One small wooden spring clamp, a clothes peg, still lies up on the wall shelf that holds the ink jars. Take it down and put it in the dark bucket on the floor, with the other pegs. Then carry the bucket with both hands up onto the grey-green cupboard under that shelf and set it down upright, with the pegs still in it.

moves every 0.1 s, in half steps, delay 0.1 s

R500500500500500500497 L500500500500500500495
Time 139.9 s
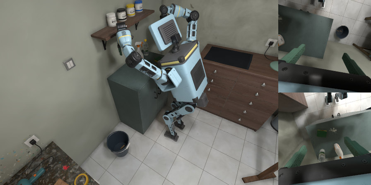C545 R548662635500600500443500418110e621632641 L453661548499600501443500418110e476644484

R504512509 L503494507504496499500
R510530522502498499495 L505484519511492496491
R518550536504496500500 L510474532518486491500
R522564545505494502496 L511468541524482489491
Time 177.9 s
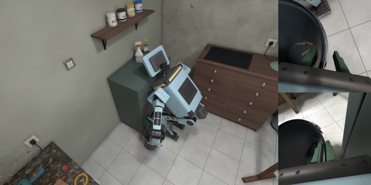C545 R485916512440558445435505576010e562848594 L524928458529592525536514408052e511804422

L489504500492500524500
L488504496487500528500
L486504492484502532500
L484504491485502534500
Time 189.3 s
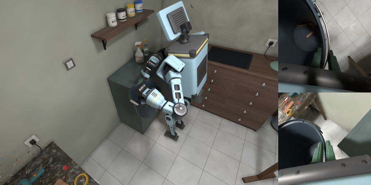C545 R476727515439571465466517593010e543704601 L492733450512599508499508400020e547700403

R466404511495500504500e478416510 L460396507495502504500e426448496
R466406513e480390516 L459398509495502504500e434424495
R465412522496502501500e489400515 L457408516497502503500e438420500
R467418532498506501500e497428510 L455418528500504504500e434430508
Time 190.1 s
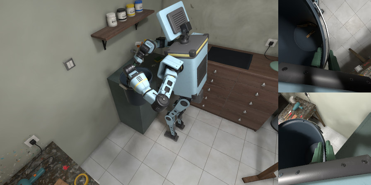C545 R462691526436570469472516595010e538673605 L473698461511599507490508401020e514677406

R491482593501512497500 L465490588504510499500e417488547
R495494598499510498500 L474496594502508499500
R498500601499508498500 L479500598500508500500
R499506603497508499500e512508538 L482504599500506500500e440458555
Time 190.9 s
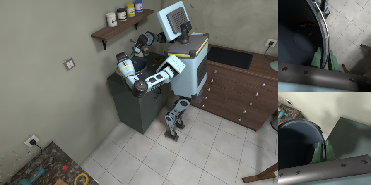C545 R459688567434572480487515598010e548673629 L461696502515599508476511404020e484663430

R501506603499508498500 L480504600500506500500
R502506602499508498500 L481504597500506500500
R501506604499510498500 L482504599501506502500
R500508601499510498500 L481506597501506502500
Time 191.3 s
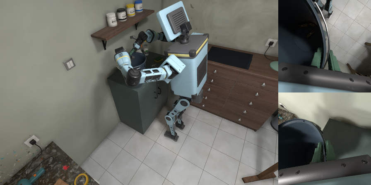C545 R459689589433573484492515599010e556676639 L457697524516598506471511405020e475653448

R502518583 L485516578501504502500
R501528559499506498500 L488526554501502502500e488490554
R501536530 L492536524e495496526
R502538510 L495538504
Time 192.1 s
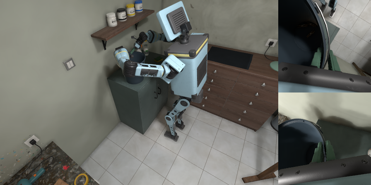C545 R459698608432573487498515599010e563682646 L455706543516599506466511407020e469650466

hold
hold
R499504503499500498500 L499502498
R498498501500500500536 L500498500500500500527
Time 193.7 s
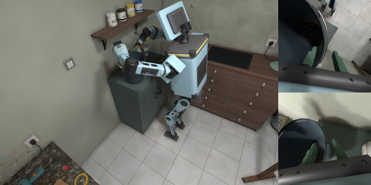C545 R470687610432572487498515599046e568678651 L453691541515599506466511407047e471645466

R575468489 L525460452
R582482479 L543476434
R587486475 L553484426
R587488475 L553486426
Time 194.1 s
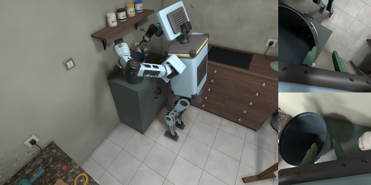C545 R487680607432572487498515599046e577675657 L459683530515599506466511407047e474644456

R574492480 L544490436499500498500
R556494485 L533494453
R531498490 L518498474
R509498496
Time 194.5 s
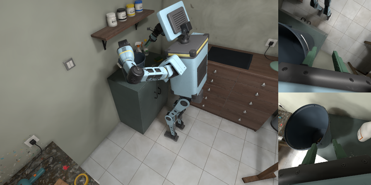C545 R502679603432572488498515599046e584674661 L468681518515599506466511407047e480647443

L500500500
Le496506501
Re503494501
hold
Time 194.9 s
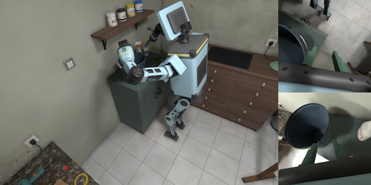C545 R502679603432573487498515599046e585674661 L468681517516599506466511407047e480648442

hold
hold
hold
hold
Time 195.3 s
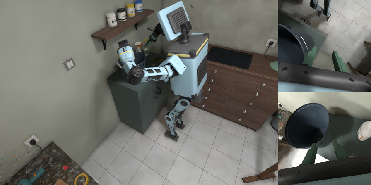C545 R502679603432573487498515599046e585673661 L468681517516599506466511407047e480648442

hold
hold
hold
hold
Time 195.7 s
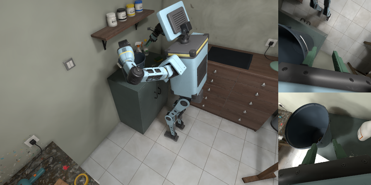C545 R502678603432573487498515599046e585673661 L468681517516599506466511407047e480648442

hold
hold
hold
hold
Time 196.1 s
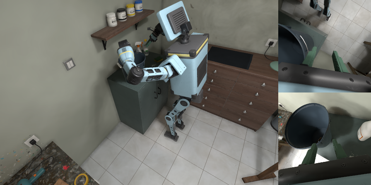C545 R502679603432573487498515599046e585673661 L468681517516599506466511407047e480648442

done
